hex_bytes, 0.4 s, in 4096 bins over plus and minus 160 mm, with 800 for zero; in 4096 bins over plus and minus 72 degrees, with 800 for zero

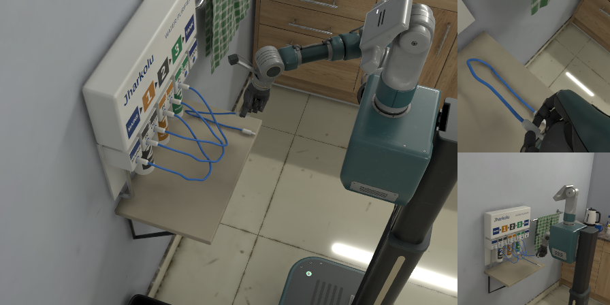R 52 1347 1152, -32 74 -59, 5 63 77, 1, tips 22 35 106, 19 56 108, 7 46 62, -10 43 56, -22 42 51. Camera 1436, 1 80 60, 100 -1 0

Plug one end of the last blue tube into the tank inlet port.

76C8C2BB55797D17ECFEC800800800800800800800800800800800800800800800
